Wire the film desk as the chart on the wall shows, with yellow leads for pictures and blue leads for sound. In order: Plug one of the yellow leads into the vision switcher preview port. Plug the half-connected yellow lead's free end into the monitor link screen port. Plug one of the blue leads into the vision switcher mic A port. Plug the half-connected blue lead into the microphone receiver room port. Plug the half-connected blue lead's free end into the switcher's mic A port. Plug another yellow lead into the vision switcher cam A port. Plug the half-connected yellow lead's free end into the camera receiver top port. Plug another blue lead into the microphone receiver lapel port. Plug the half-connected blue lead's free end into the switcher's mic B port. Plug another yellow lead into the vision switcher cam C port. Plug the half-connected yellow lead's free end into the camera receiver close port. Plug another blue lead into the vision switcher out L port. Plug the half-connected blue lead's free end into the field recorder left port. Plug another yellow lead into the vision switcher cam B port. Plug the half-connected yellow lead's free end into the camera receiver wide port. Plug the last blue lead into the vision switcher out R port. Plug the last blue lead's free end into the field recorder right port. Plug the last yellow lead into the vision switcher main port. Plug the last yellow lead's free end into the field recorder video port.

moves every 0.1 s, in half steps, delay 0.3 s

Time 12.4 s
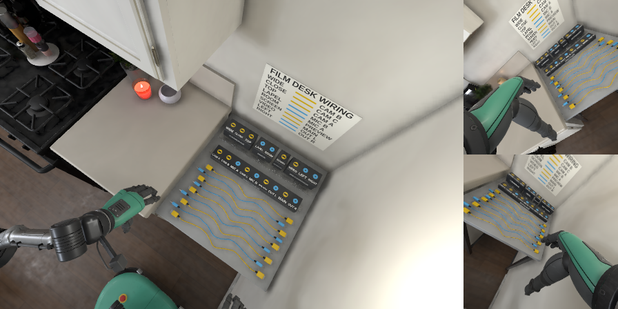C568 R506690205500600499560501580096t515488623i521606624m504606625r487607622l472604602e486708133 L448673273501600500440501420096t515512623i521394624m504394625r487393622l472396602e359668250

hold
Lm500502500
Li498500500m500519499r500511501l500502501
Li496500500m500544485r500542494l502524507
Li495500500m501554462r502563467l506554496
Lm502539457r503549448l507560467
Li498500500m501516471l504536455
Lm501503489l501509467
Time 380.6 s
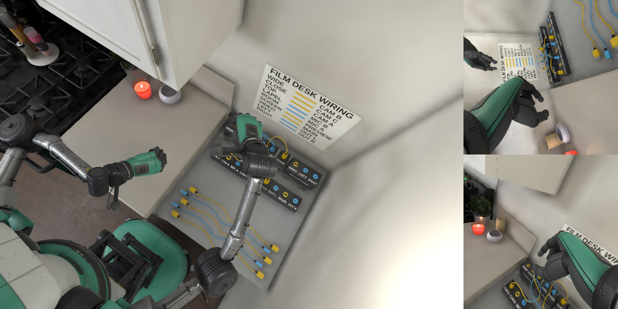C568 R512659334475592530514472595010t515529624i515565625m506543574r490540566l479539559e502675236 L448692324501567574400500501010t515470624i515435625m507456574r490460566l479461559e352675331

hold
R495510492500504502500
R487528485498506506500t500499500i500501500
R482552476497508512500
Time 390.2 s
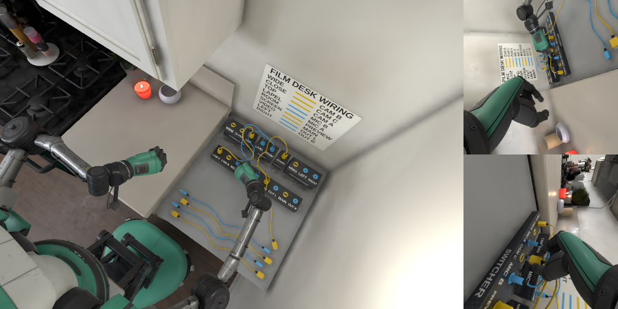C568 R535736328538569561416499554007t516531624i516561625m507545562r490543555l478542550e499707216 L448692324501567574400500501010t515470624i515435625m507456574r490460566l479461559e352677330

hold
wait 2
R500508502506500504500
R500516504511500509500
R500516504509500507500
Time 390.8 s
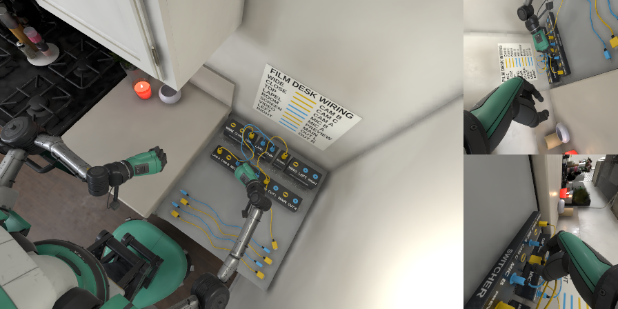C568 R535737328538570561416500554007t516531624i516561625m507545562r490543555l478542550e499707216 L448692324501567574400500501010t515470624i515435625m507456574r490460566l479461559e352677330

R502506502
R500504500
R500504500
R500502498
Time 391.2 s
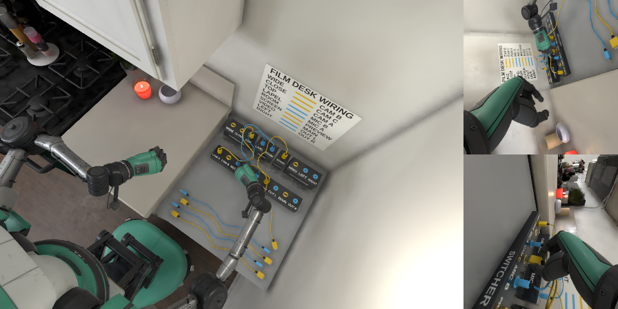C568 R535740329535568565416493553007t516531624i516561625m507545562r490543555l478542550e497709217 L448692324501567574400500501010t515470624i515435625m507456574r490460566l479461559e352677330

R502500498
R504500496
hold
R502502498498500498500
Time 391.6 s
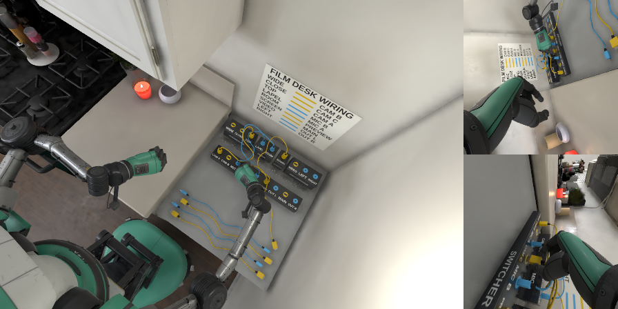C568 R535740329535568565416493553007t516531624i516561625m507545562r490543555l478542550e497709217 L448692324501567574400500501010t515470624i515435625m507456574r490460566l479461559e352677330

R498502500496500496500
R498502502497500494500
R498504502497500494500
R498506502496500496500
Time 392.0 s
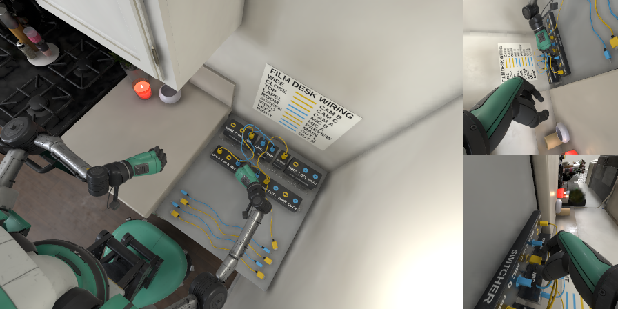C568 R536741329536568564416494553007t516531624i516561625m507545562r490543555l478542550e497709217 L448692324501567574400500501010t515470624i515435625m507456574r490460566l479461559e352677330

R498506500496500496500t502518494i502483494m500500501
R500506500t503521493i503480493
Rt504524491i504478491
Rt504527489i505474489
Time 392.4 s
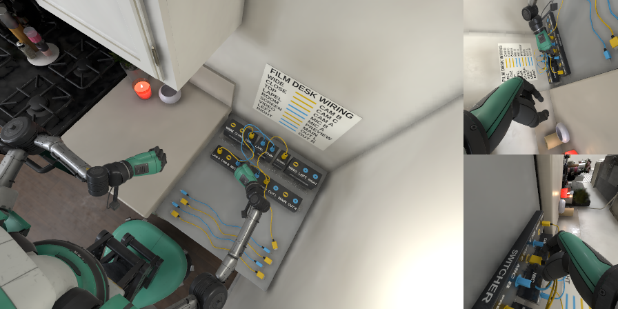C568 R535741329539568563415499553007t516532624i516561625m507545562r490543555l478542550e497709217 L448692324501567574400500501010t515470624i515435625m507456574r490460566l479461559e352677330

Rt505529488i506471487
Rt505530487i506470486
hold
hold
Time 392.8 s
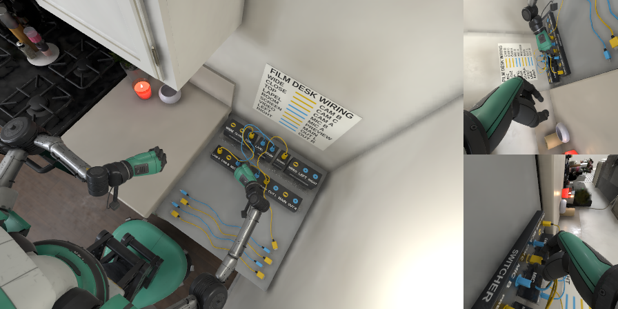C568 R535741329539568562415500553006t516533624i515561625m507545562r490543555l478542550e497709217 L448692324501567574400500501010t515470624i515435625m507456574r490460566l479461559e352677330

R502508500
R504510498
R504512498500496500500
R504514498498492502500
R504514500498502502500
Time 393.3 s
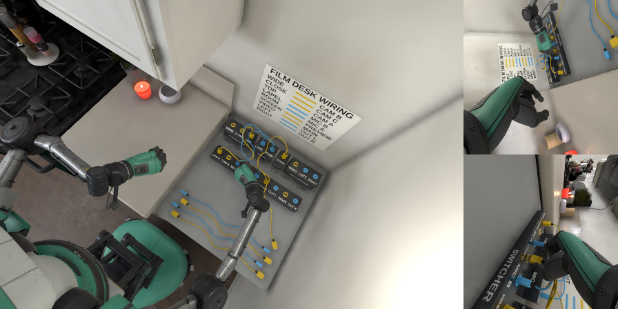C568 R535741329539567563415500553005t516533624i515561625m507545562r490543555l478542550e497709217 L448692324501567574400500501010t515470624i515435625m507456574r490460566l479461559e352677330

R504516500498516500500
R504518498498510500500
R504518498498498500500
R506518499498494500500
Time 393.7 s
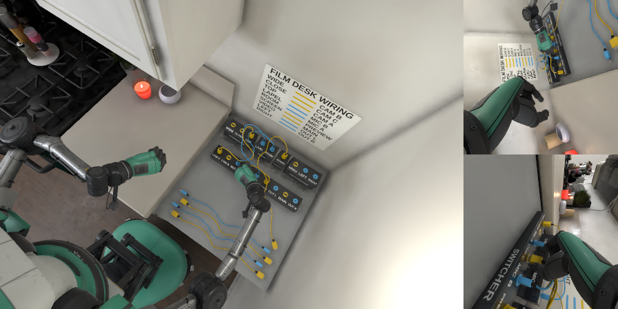C568 R536741329539567563415499553005t516533624i515562625m507545562r490543555l478542550e497709218 L448692324501567574400500501010t515470624i515435625m507456574r490460566l479461559e352677330

hold
hold
hold
R504512498
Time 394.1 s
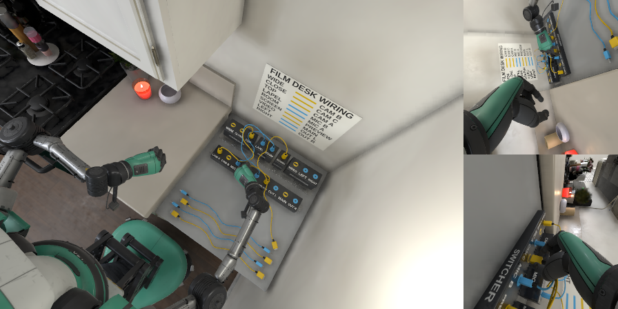C568 R536742329540567563416500554005t516533624i515562625m507545563r490543555l478542550e497709217 L448691324501567574400500501010t515470624i515435625m507456574r490460566l479461559e352677330

R502508500498500502500t503522491i504476490
R502504500t501508498i501492498
R500500500t500499500i500501500
R500496502t500499500i500501500
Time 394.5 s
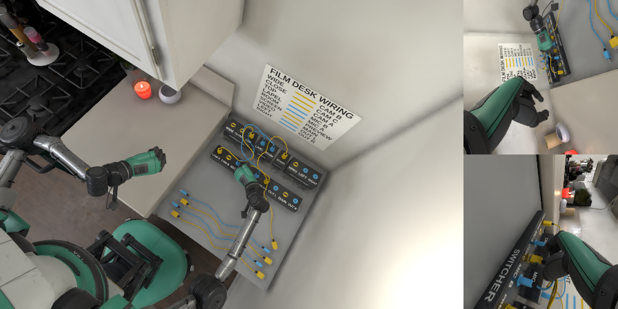C568 R536742329539567563416500554005t516533624i515562625m507545563r490543555l478542550e497709217 L448692324501567574400500501010t515470624i515435625m507456574r490460566l479461559e352677330

R500490502500500498500t500498500i500501500
R500482504500500496500t500498500i500501500
R498480502t500497500i500503500
R498482502500498498500
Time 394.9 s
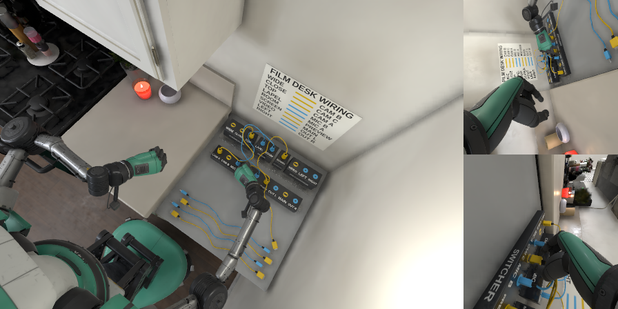C568 R536741329539568562416500554009t516531624i515564626m507545563r490543555l478542550e497709217 L448692324501567574400500501010t515470624i515435625m507456574r490460566l479461559e353677330

R500486500i500501500m500499502r500499501l500499501
Rt500499500m500499506r500499502l501497503
Rm500498507r500500505l500499504
Rm500500507r500499504l500499503
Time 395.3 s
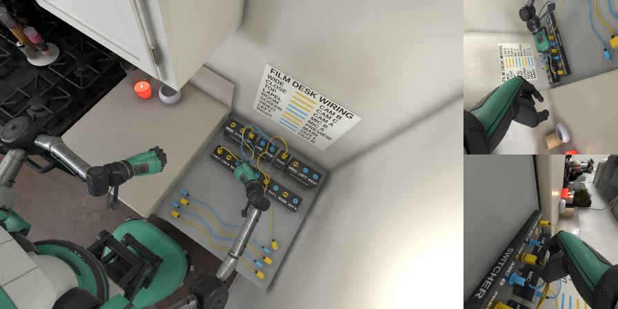C568 R535738330540567563415501553013t516528624i515567626m507545563r490543556l478542550e498708217 L448692324501567574400500501010t515470624i515435625m507456574r490460566l479461559e353677330

Rr500499506l501500505
Rm499501503r500499505
Rm499500502r500499504l501500504
Rm500500502r500500502
